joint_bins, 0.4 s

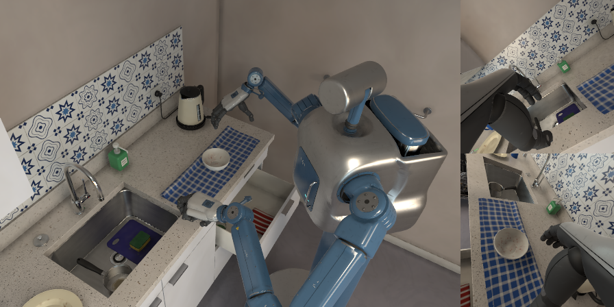R joints -32 26 73 127 71 -99 -24, 257 -670 1146, -7 4 -100, 100 1 -7, 136, tips 22 -32 166, 30 164 167, 5 165 168, -18 166 163, -39 160 136. L joints 54 33 -81 129 12 -59 56, 570 -118 1151, 29 -29 -91, -64 64 -41, 77, tips 22 -17 177, 34 -116 178, 9 -115 178, -14 -57 94, -31 -56 84. Torso joints 607. Camera 727 867 2432, -21 -70 -68, -97 25 5

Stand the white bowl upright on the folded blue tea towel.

117 131 132 127 136 134 129 255 128 128 128 128 128 128 128 128 128 128 128 128 128 128 128 128 128 128 128 128 128 128 144 128 128 128 128 128 128 128 128 128 128 128 128 128 128 128 127
